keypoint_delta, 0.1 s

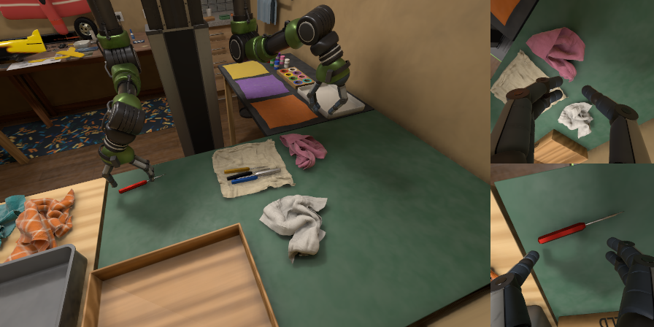R -396 541 492, 0 100 1, 96 0 26, 102, tips 0 -60 145, 12 59 147, -12 59 147. L 237 378 629, 0 100 0, 85 0 -52, 28, tips 0 23 145, 12 -22 146, -12 -22 147. Base. Camera 600, -3 70 72, 100 4 0

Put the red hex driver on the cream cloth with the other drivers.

R487504508503499475496500520t500500500i500501500m500500500 L500500500504500497496500502t500500500i500499500m500500500 B500500500
